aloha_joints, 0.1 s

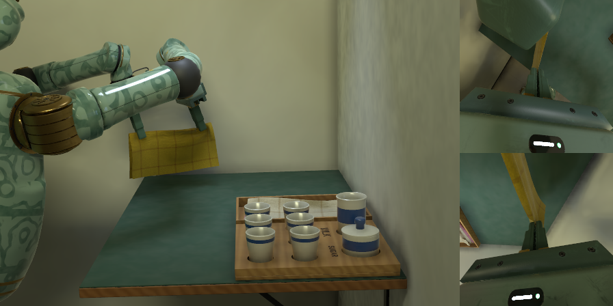R joints 118 23 -94 69 -134 111 40, 686 -185 170, 29 -17 -94, 51 86 0, 2. L joints 111 -2 -78 81 119 -115 88, 533 -99 169, 23 -13 -96, -52 -85 -1, 2. Torso joints 192. Base. Camera -750 -1227 467, 82 54 -21, 54 -84 -4
[1.932, -0.030, -1.353, 1.414, 2.077, -2.002, 1.544, 0.02, 2.067, 0.401, -1.637, 1.204, -2.338, 1.930, 0.697, 0.02, 0.192, 0.000, 0.000, 0.000]

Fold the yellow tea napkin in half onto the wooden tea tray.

[1.985, -0.043, -1.399, 1.466, 2.124, -1.999, 1.703, 0.01, 2.074, 0.432, -1.625, 1.295, -2.323, 1.921, 0.668, 0.01, 0.192, 0.000, 0.000, 0.000]
